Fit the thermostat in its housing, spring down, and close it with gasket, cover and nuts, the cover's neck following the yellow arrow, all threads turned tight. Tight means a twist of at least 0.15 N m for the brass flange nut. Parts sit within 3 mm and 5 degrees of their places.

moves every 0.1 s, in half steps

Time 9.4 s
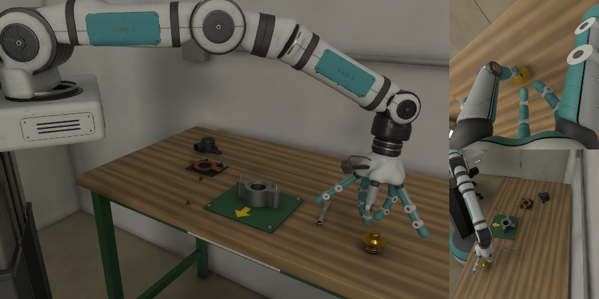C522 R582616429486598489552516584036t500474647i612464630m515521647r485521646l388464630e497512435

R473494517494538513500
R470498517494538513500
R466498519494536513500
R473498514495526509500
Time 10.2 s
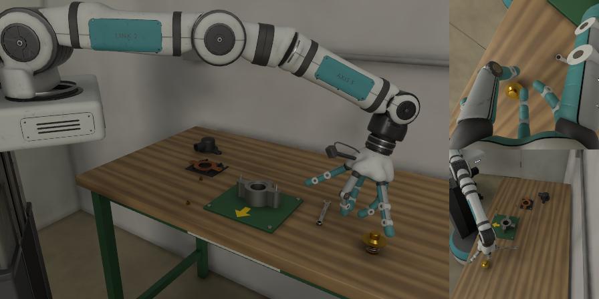C522 R573615435470595491576529558036t500474647i612464630m515521647r485521646l388464630e497518436

R502500494503498490500
R508500491505496481500
R517498483507490480500
R525504479507484480500
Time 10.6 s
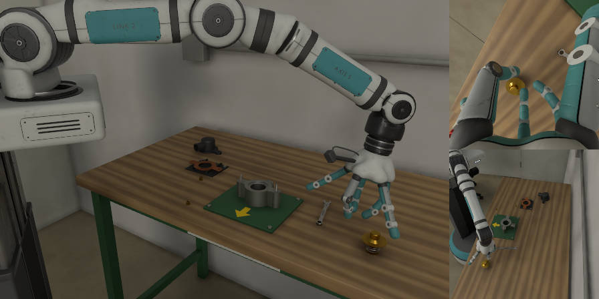C522 R576615433480598493576520562036t500474647i612464630m515521647r485521646l388464630e497509435

R536508473507480480500
R540510471509478479500
R531518476509480479500
R518522484508486481500
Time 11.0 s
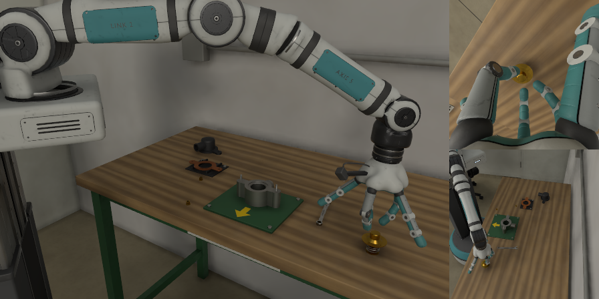C522 R584618428493600497568507573036t500474647i612464630m515521647r485521646l388464630e497508431

R506528492505492488500
R500530497
R499526502501500498500
R499516502
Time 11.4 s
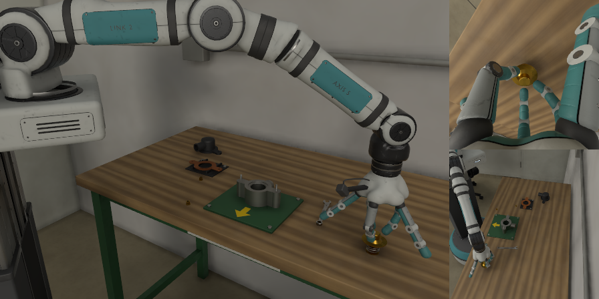C522 R586624426500600500565500576036t500474647i612464630m515521647r485521646l388464630e497511430

R497506500
hold
hold
Rt500504500i501499499m498497500r502498500l499499499
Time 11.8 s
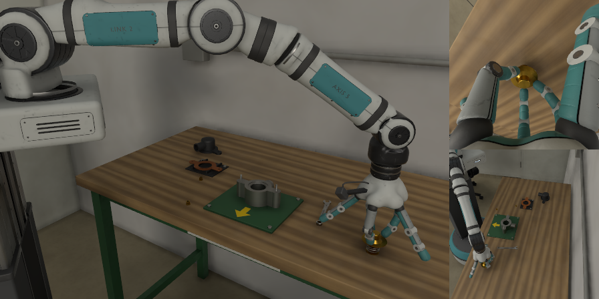C522 R586626426501600500565499576035t500474647i612464630m515521647r485521646l388464630e497512430

Rt500505500m497496500r502497500
Rt500505500m497496500r502497500
Rt500505500i501500499m497496500r502497500l499500499
Rt500505500m497496500r503497500
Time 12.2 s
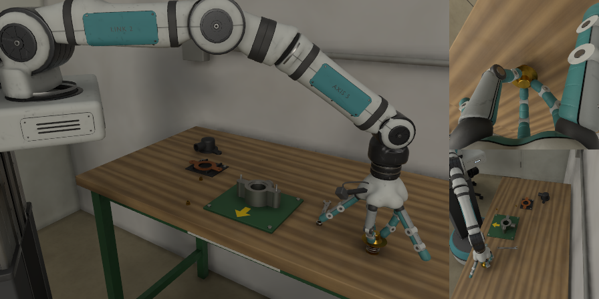C522 R586626426501600500565499576025t500481647i612463630m512516647r487517646l388463630e497512430

Rt500505500m497496500r503497500
Rt500505500m496496500r503497500
Rt500501500m498497500r502496500
Rt500503498m498497498r501498499
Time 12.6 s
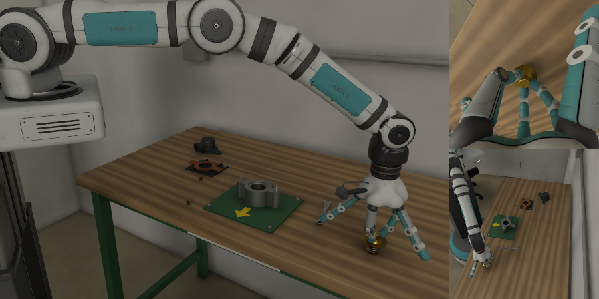C522 R586626426501600500565499576019t500483648i611464631m510514648r489515647l389464631e497512430

Rt500510495i499500500m495493495r504494496l501500500
Rt500516491i496501503m492489492r507490493l504501503
Rt500517490i494502505m491488491r508489492l506502505
R497490500i495502504l505502504
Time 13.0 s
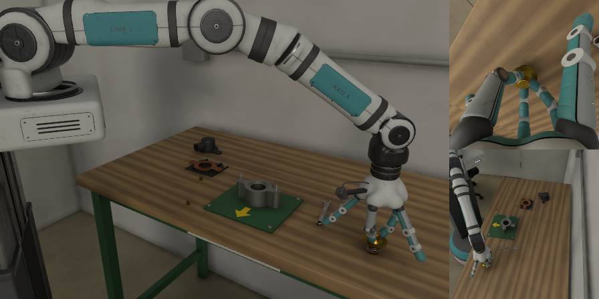C522 R586626426500600500565499576016t500485646i604466637m509513646r489514646l396466637e497512430

R497476500t500515491i497501502m492488492l503501502
R497450500i498501501l502501501
R494424501
R485412511500498500500
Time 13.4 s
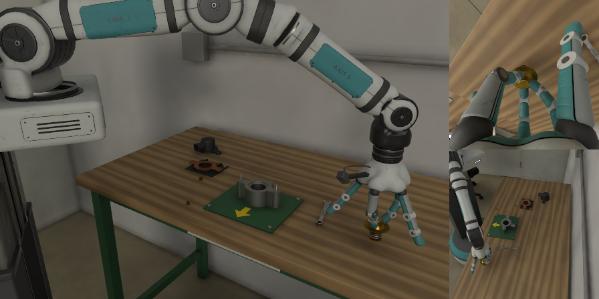C522 R585614427501600500565499576016t500485646i596469642m509513646r490514646l404469642e496503430

R464414530500496500500
R442436551500496500500
R428466565499496502500
R418490573499496502500
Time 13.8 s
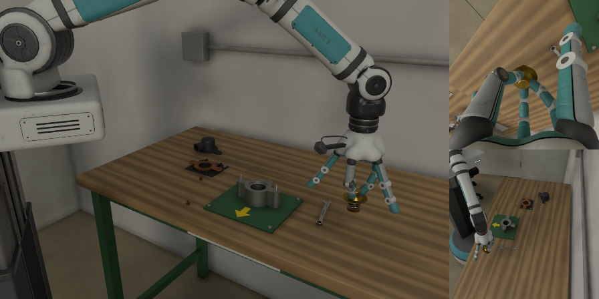C522 R573604438501600500562500578016t500485646i596469643m509513646r490514646l404469643e490483435

R417496574502496501500
R418496573502496501500
R418496573500496500500
R417498574500496500500
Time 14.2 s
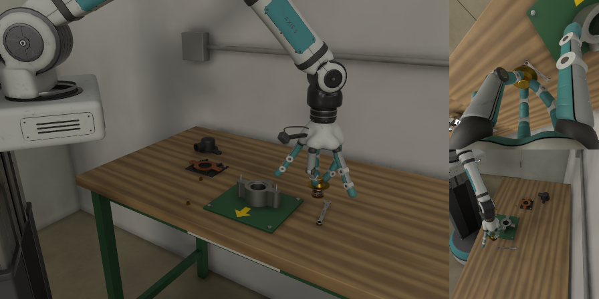C522 R555603454501600500560499580016t500485646i596469643m509513646r490514646l404469643e483470443

R417498574502494501500
R418498573
R418498573502496501500
R420498571
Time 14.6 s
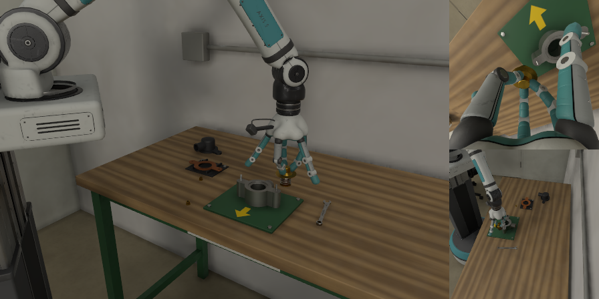C522 R538603471501600500557499582016t500485646i596469643m509513646r490514646l404469643e475463451

R422498568499498502500
R433504559500498500500
R447512547502498501500
R464518530
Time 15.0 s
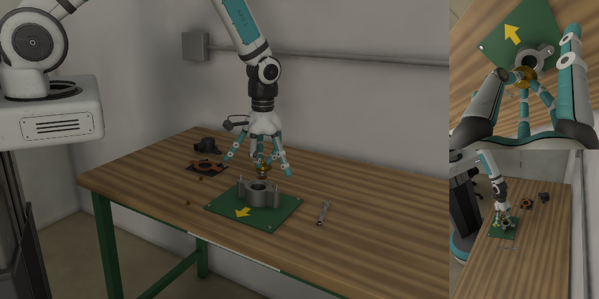C522 R524605483501600500556500583016t500485646i596469643m509513646r490514646l404469643e470459459

R483520512
R493516502
hold
hold
hold
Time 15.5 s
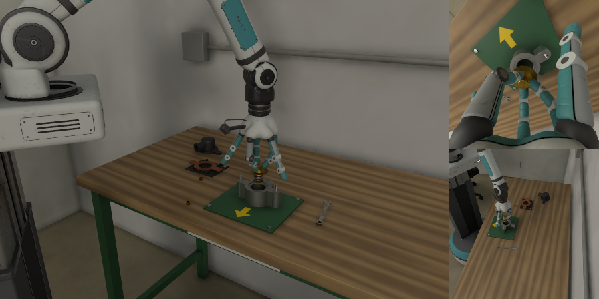C522 R523608484500600500556500583016t500485646i596469643m509513646r490514646l404469643e471461461

hold
Ri504499497m492489493r509490493l496499497
hold
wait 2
R500498497
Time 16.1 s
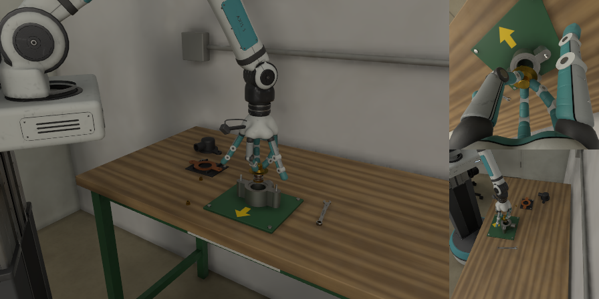C522 R523608484500600500556500583016t500485646i595470643m510513647r490515646l405470643e471461461

R501498496
hold
R498498496
hold
hold
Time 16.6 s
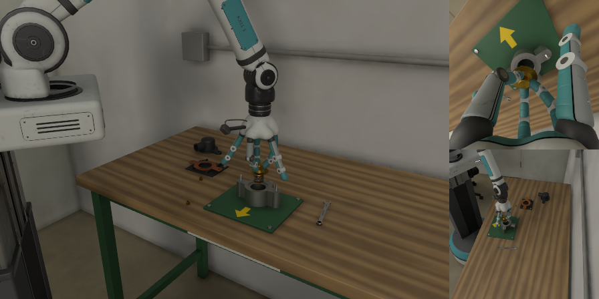C522 R523608484500600500556500583016t500485646i595470643m510513647r490515646l405470643e471461460

R499506502502500501500
R499516507500500503500
R499528504500500503500
R500534500
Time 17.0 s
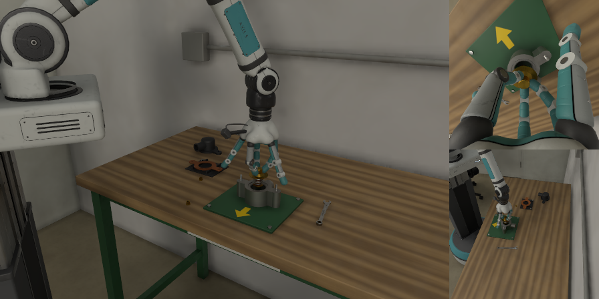C522 R523612485499600500556500583016t500485646i595470643m510513647r490515646l405470643e473464462

R498536496
R500530497
R500522497
R498514499
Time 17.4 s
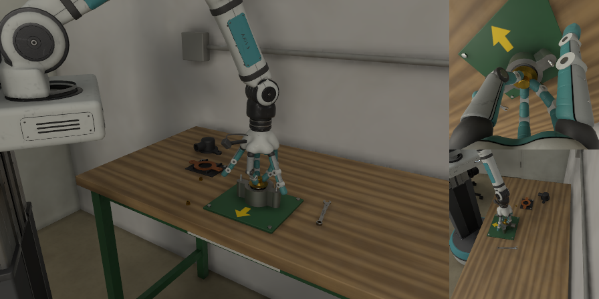C522 R523619485498600500556500583016t500485646i595470643m510513647r490515646l405470643e476469463

R497510497
R500506497
R500502497
hold
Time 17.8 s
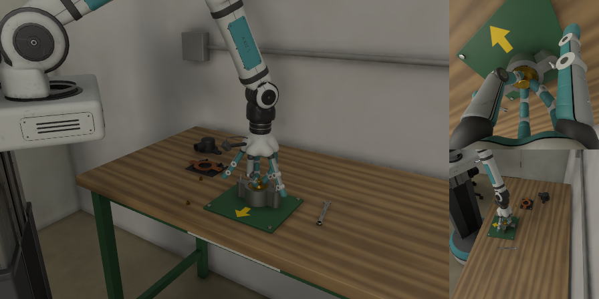C522 R523621485499600501556500583016t500485646i595470643m510513647r490515646l405470643e477470463

hold
Rt500508496i503499498m495494497r504494497l497499498
Rt500501500i501500500m500499500r500499500l499500500
Rt500499500m500501500r500501500
Rm500501499
Rt500499499m500501499r500501499
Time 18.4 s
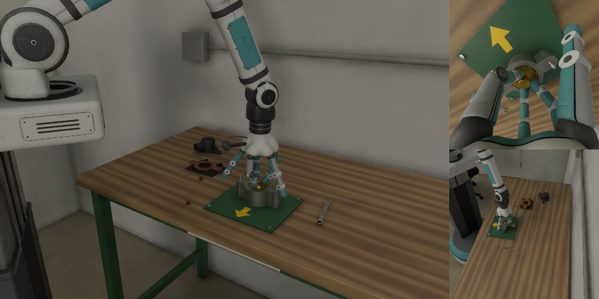C522 R523621485499600501556500583020t500483647i595470643m511514647r489516646l405470643e477470463

Rt500499499m501501499r499501499
Rt500494500i504498497m503504500r497504500l496498497
Rt500490500i510496493m505507500r494507500l490496493
Rt500489500i512496491m506509500r493509501l488496491
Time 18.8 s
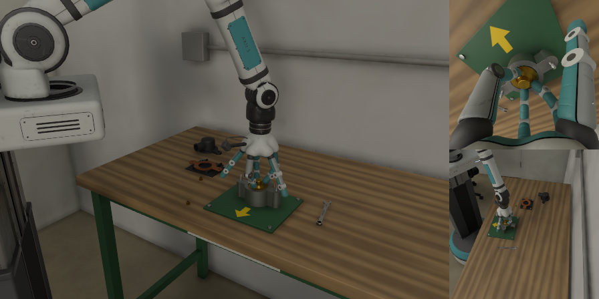C522 R523621485499600501556500583033t500476646i601467639m514519646r486521646l399467639e477470463

Rt500489500i512496491m507510500r492510501l488496491
Rt500489500i508497493m507510500r492510500l492497493
Rt500489500i506498494m507510500r493510500l494498494
Rt500489500m507510500r493510500
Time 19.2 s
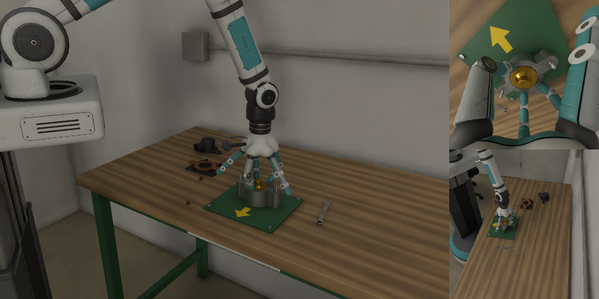C522 R523621485499600501556500583061t500462646i611464631m522530646r477532646l389464631e477470463

Rt500489500i502499498m507510500r493510500l498499498
Rt500491500m506508500r494507500
Rr497504500
Rr499501500
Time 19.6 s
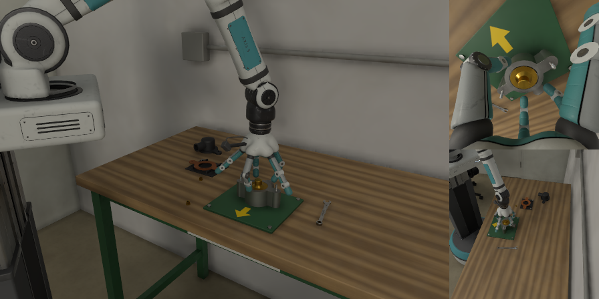C522 R523621485499600501556500583082t500451646i613463629m529540646r471540646l387463629e477470463

Rr500499500
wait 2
R500496497
R500494497
R497488500
R495478503
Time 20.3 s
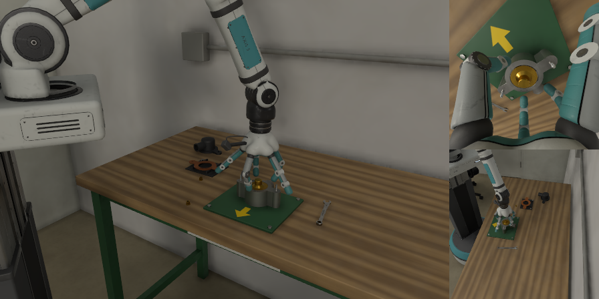C522 R523620485499600501556500583082t500451646i613463629m529540646r471539646l387463629e476469463

R483474520
R467474546
R454480568
R445486582
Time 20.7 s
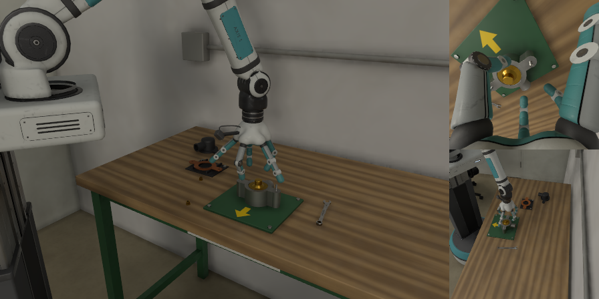C522 R518615494499600501557500582082t500451646i613463629m529540646r471539646l387463629e471465468

R439492585500500500500
R441494586
R442496585
R442498585
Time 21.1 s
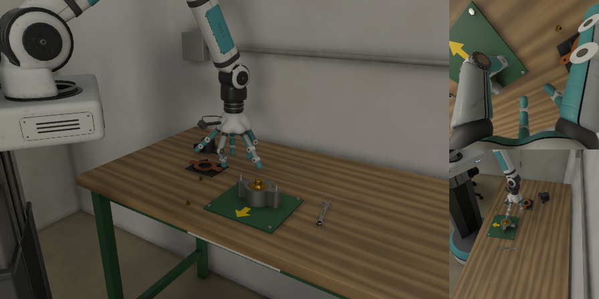C522 R506614511499600500557500582082t500451646i613463629m529540646r471539646l387463629e463465478

R441500586501500498500
R441502586
R444508583
R446512577
